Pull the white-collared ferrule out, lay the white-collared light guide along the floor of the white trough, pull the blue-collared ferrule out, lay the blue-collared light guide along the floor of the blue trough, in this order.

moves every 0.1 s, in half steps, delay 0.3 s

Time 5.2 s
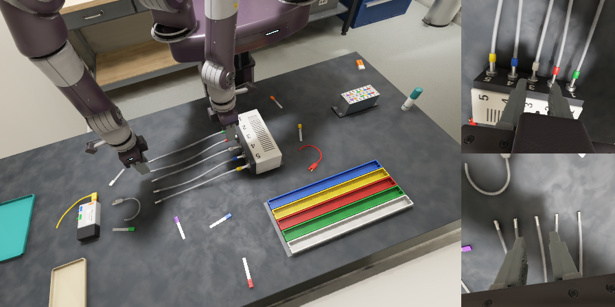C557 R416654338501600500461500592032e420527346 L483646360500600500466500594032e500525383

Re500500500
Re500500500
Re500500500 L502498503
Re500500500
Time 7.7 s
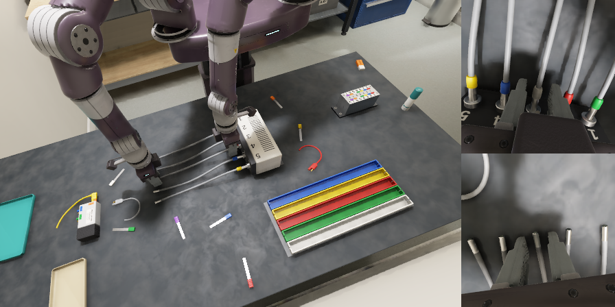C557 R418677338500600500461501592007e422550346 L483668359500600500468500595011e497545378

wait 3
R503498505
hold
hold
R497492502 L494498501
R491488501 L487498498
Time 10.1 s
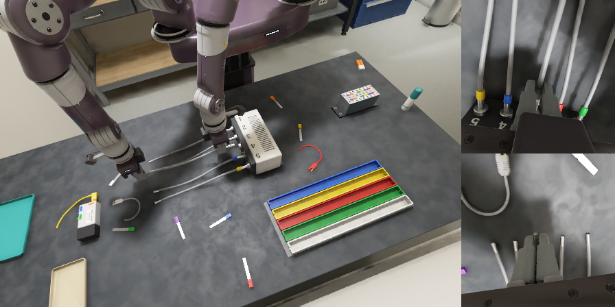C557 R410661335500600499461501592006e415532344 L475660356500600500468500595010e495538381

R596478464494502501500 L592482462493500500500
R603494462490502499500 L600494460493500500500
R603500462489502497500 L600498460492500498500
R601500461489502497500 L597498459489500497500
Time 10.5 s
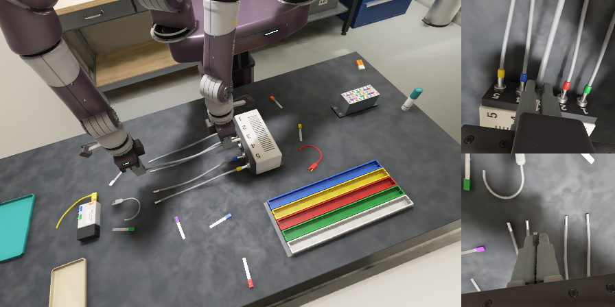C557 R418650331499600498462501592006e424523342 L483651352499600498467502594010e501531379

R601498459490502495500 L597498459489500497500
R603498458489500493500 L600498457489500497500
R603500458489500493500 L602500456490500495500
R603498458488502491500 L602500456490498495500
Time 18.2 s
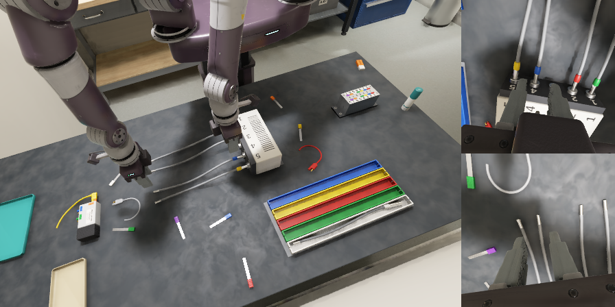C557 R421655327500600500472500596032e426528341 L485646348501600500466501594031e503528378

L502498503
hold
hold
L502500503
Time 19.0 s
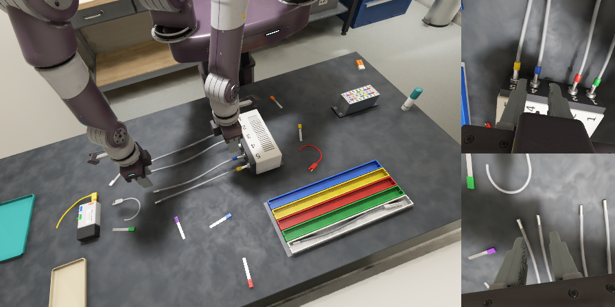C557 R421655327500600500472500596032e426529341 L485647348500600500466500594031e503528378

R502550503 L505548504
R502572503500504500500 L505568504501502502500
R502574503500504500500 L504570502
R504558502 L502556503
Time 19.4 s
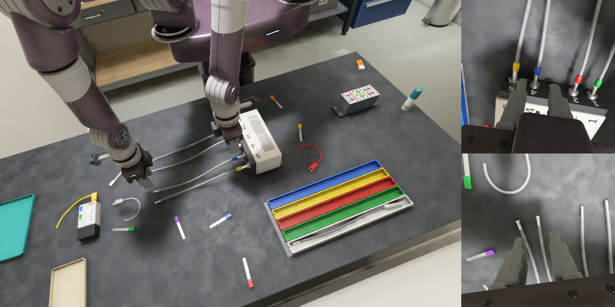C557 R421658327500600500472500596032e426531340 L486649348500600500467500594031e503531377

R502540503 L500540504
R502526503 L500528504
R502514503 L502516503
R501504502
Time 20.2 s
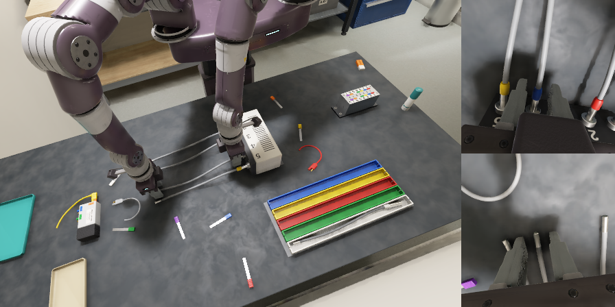C557 R421677327500600500474500597032e425550336 L486668349500600500467500595031e501547373

hold
hold
hold
hold
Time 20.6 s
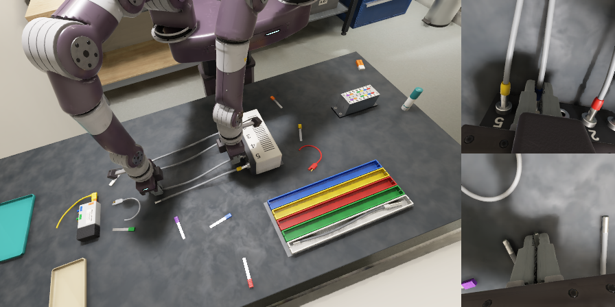C557 R421678327500600500474500597006e425550336 L486668349500600500467499595010e501547373

R497492502 L494498501
R490488499 L487498498
R487486498 L482498497498500501500
R483486499 L478498495
R479484496 L478498495
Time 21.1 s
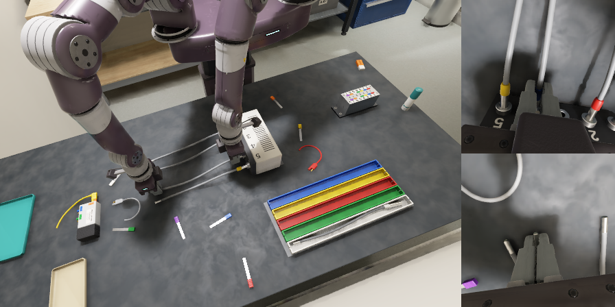C557 R421677327500600500474500597006e424550336 L486668349500600501468499595010e501548373

R478482495 L478498495
R481482495 L481498495
R483484496 L485498495
R492490498 L492498498
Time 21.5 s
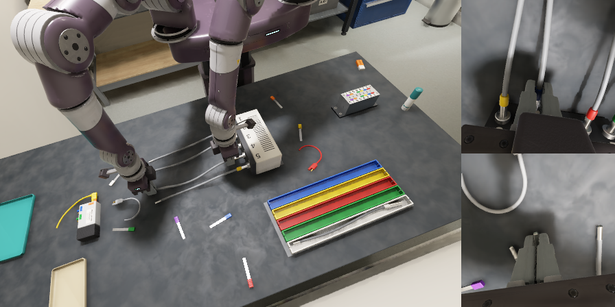C557 R416674326500600500474500597006e422547337 L481668347500600500468500595010e499549374

hold
hold
hold
hold
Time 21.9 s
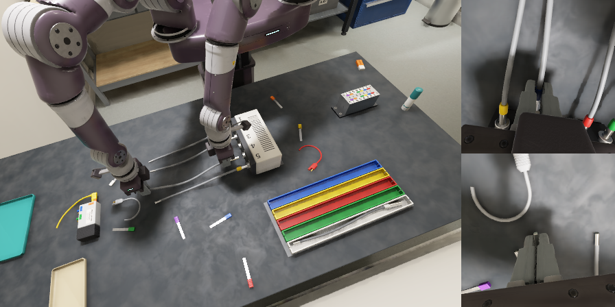C557 R413672325500600500474500597006e420545338 L478668346500600500468500595010e498550375

hold
R504496502
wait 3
R501478502 L501480502
R501454502 L501460502
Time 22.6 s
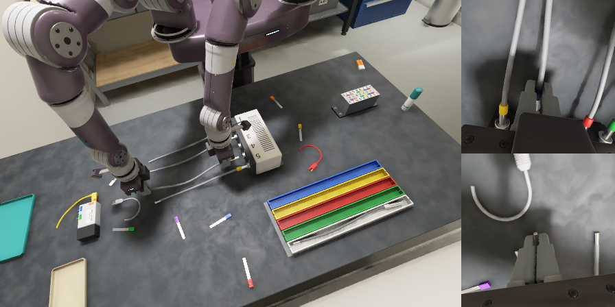C557 R414671325500600500474500597006e420545338 L478668346500600500468500595010e498550375

R503428505 L502440503
R509412504 L508426502
R539422499 L539436499
R577446495502498499500 L575456496
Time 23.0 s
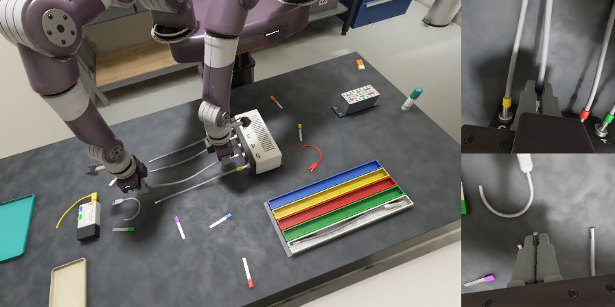C557 R414665324500600500474500597006e420541339 L478663346500600500468500595010e498546375

R600472490502496499500 L598476491
R608492488 L606492489
R609498487499496498500 L607498490
R609498489 L608498492
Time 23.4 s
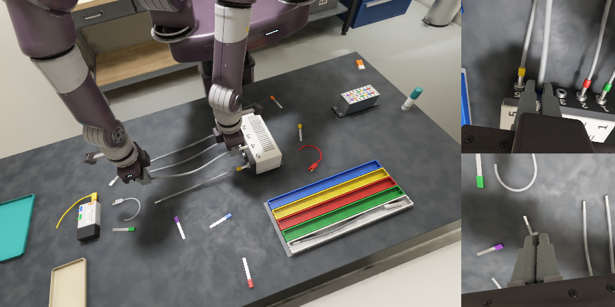C557 R425650324500600500473500596006e429526341 L489651345499600500468500595010e504533375

R608498492499496498500 L606498493499498498500
R610498491501496497500 L606498493
R612498492 L609498489
R611498490499496498500 L610500491
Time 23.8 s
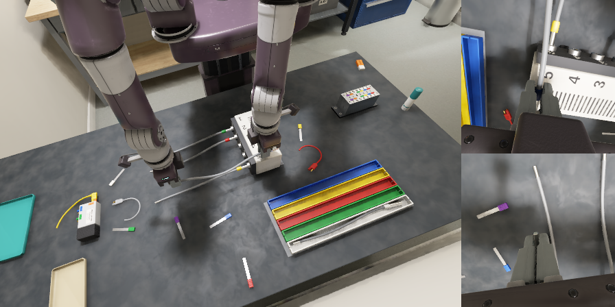C557 R448650320499600500471500596006e447524338 L513650342499600500467500595010e519530371

R610500488 L608500492
R610502488501498497500 L608502492
R610508491501498497500 L607508490
R609514489500498496500 L606516489
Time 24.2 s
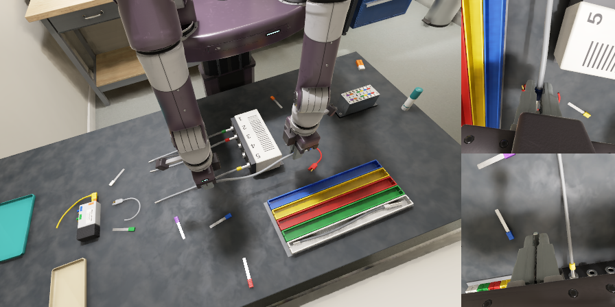C557 R472650318499600500469500595006e465525339 L536650340499600500467500594010e536529368

R605524491 L604524490
R602532491499498498500 L601532492
R598534491499498498500 L595534493
R589532492 L586532491499498498500
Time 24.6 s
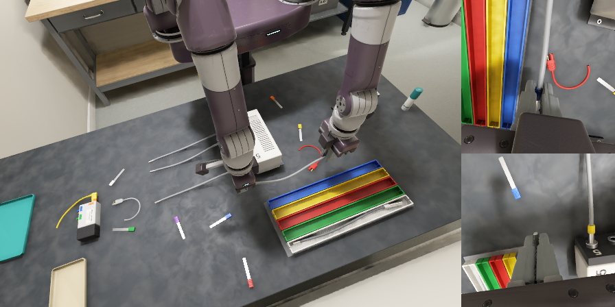C557 R498654315499600501467499595006e485533342 L563654337499600500467500594010e556534368

R567526494 L565524495
R542516495 L541514498
R519506500 L519506500
R506500501
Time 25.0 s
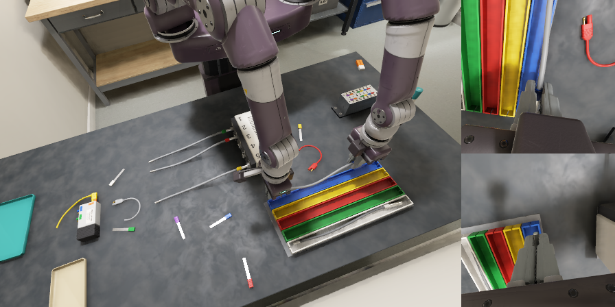C557 R515660313499600500467499594006e494542344 L580661335499600500466500594010e567542368

hold
hold
hold
R498498501
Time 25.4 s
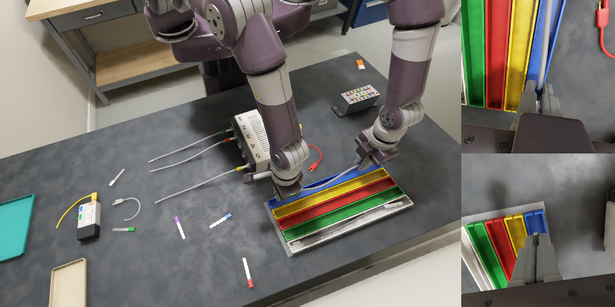C557 R519662313500600500467500594006e497546344 L584662334500600500466500594010e570545369

R496498500
L498498501
R496498500
hold
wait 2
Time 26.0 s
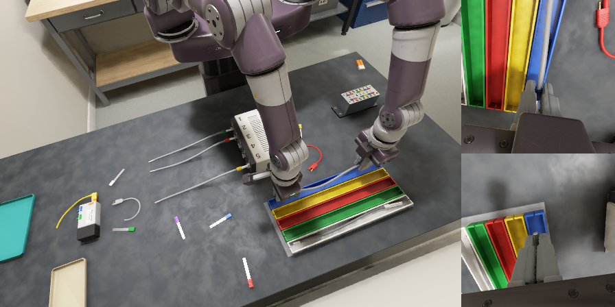C557 R519662312500600500467500594006e497546344 L584662334500600500466500594010e570545369

R508514505 L507510503
R516528507 L514522503
R513530506499498498500 L512526504
R508526505 L508522505500502500500
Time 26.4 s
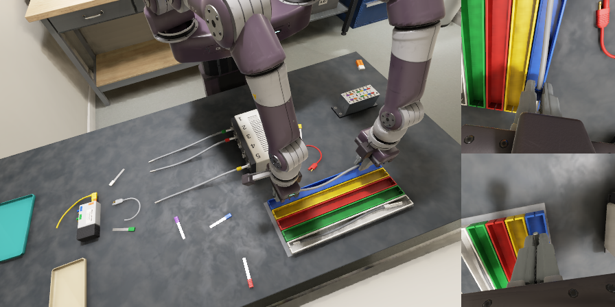C557 R519662312500600500467500594006e496546344 L584662334500600500466500594010e570545369

R503524505 L502520503
R502520503500500500510 L501518502500500500510
R501510502 L499512503
hold
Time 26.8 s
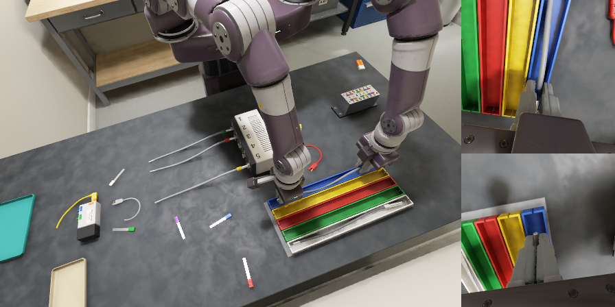C557 R522669313500600500466500594006e498553345 L587668335500600500467500594010e572551369

hold
hold
hold
hold
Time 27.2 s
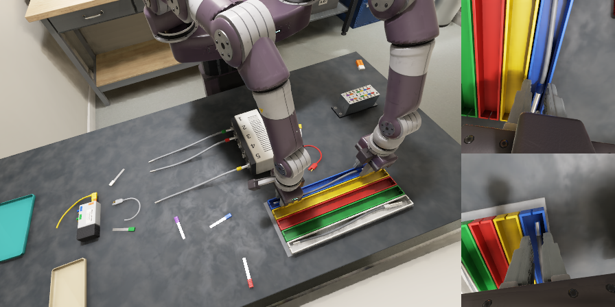C557 R522672313500600500466500594016e499556345 L587671335500600500467500594020e573554369

R498482501 L499482503
R496464505 L499464506
R487446517 L499446517
R477434528500500500540 L498432534500500500540
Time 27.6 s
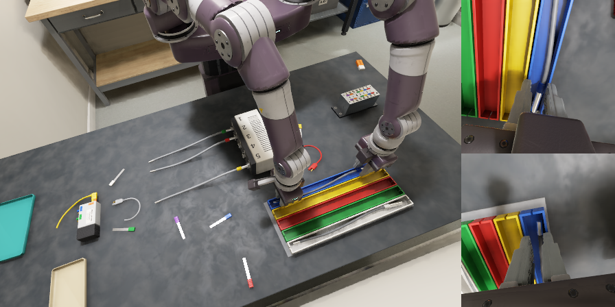C557 R522670313500600500466500594016e499554345 L587669335500600500467500594020e573553369

R468430539500500500540 L498428550500500500540
R458432550501500502539 L498430562500500500535
R454436554 L498436569
R452442556 L499442574
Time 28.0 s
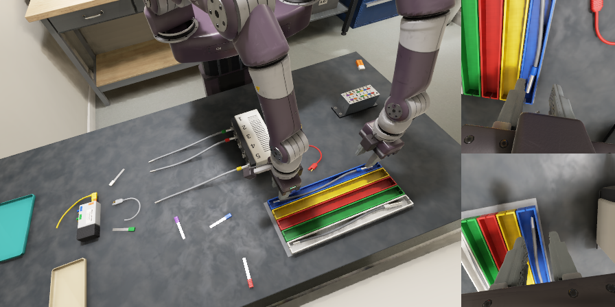C557 R519659317501600499466501594047e498543346 L588658340500600500466500594050e573542371

R453450553 L498448569
R458456550 L498454562
R469468538 L499466548
R480480524 L498478532
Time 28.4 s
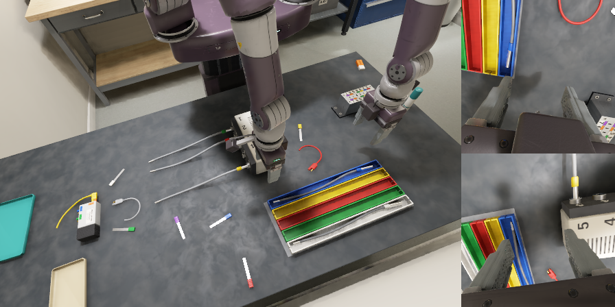C557 R509645329500600499466501594070e493525351 L588644355500600499466501594070e574525379

R488490512 L499490517
hold
Re505498492 Le497502499
hold
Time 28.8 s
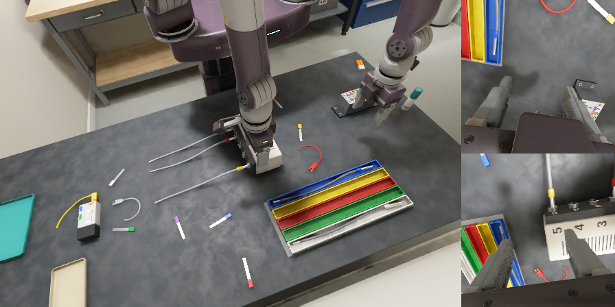C557 R503639336500600500466500594070e489516355 L588638364500600499466500594070e574516386

hold
hold
hold
hold
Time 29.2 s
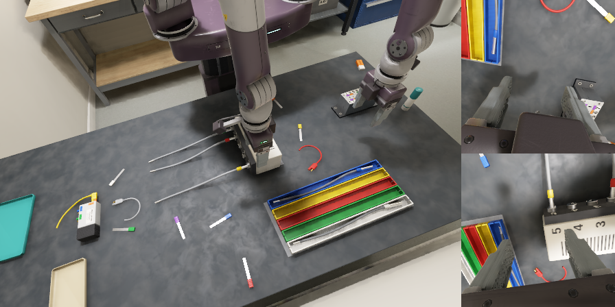C557 R503639336500600500466500594070e490515354 L588638364500600500466500594070e574516386

hold
hold
hold
hold
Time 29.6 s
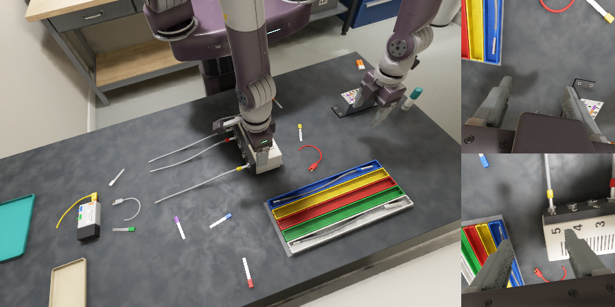C557 R503639336500600500466500594070e490515355 L588638364500600500466500594070e574516386

hold
hold
hold
hold
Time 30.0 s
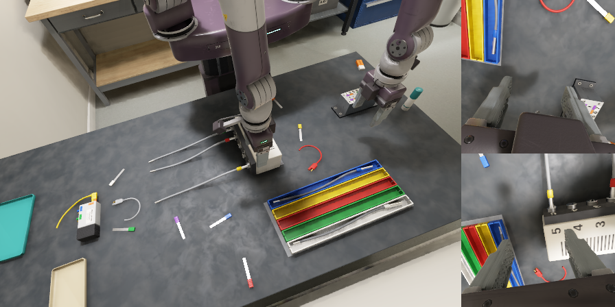C557 R503639336500600500466500594070e490515354 L588638364500600500466500594070e574516386

done
